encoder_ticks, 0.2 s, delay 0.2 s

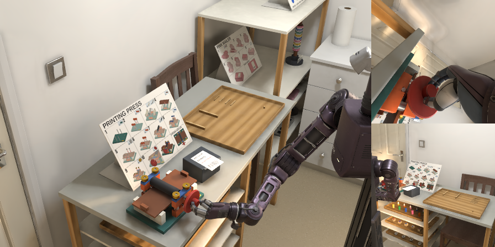R joints 34 -1 -69 64 -77 -61 28, 592 57 84, 82 -57 5, 54 80 25, 24, tips 13 20 104, 20 57 105, 5 57 105, -9 36 47, -18 35 43. Torso joints 633. Base. Camera 578 1159 1153, 4 -83 -55, -100 -5 0
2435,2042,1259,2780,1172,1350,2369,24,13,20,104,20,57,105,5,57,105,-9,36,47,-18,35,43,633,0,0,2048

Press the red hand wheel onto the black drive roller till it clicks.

2447,2044,1266,2763,1175,1361,2381,9,16,49,93,18,42,100,5,44,100,-9,36,47,-18,35,43,634,0,0,2048
